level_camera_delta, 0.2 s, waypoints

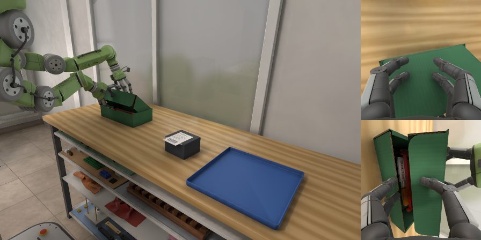R -382 365 1287, 42 54 73, 33 -84 43, 48, tips 19 -58 147, 18 5 144, -18 66 148, -18 -56 146. L -329 361 1388, 35 94 4, 63 -20 -75, 50, tips 19 33 147, 18 -33 147, -18 -33 147, -18 33 147. Base. Camera 508, 1 36 93, 100 -3 0

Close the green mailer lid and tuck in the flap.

R502518501495508496503t500500500i500503502m500500500r500500500 L497507495503500502501t500500500i500500500m500500500r500500500 B500500500
